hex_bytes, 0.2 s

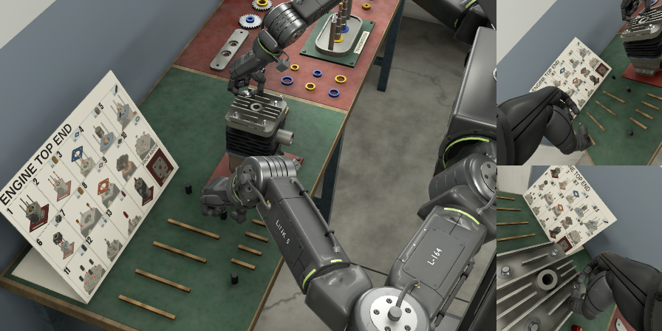R 2 939 1100, 10 100 -1, -99 10 3, 5, tips 15 25 91, 15 48 92, 6 37 54, -9 35 48, -18 35 44. L -35 883 708, 0 100 0, 79 0 -61, 11, tips 14 -23 91, 14 -56 92, 5 -36 62, -8 -34 55, -18 -33 50. Base. Camera 1954, 0 73 68, 100 -1 0

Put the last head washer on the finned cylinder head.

8028037EE800800800FE6800800800800800800800800800800800800800800800800800800800800800DE9800800800800800800800800800800800800800800800800800800
